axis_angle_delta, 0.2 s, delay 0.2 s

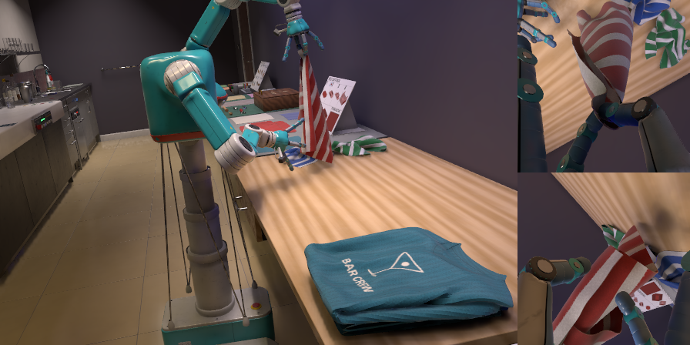R 411 -107 938, 86 39 -34, -41 91 0, 37, tips 0 -25 122, 96 0 109, 0 26 122, -93 0 111. L 476 0 1262, 19 -6 -98, -17 98 -9, 0, tips 0 3 118, 83 0 119, 0 -5 120, -75 0 122. Base. Camera 134 -1802 1357, 6 96 -29, 99 -10 -11

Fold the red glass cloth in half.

right position: 2.3 1.7 -0.8; rotation: 0.23 -0.53 -0.82 2.4; gripper: 3.1; thumb: 0.0 0.2 0.0; index: -0.1 0.0 0.0; middle: 0.0 -0.3 0.0; ring: -0.3 0.0 -0.3
left position: 0.0 0.0 0.0; thumb: 0.0 -1.8 -1.5; index: 0.2 0.0 -0.2; middle: 0.0 3.0 -2.9; ring: -0.1 0.0 0.0
base: 0.0 0.0 0.0
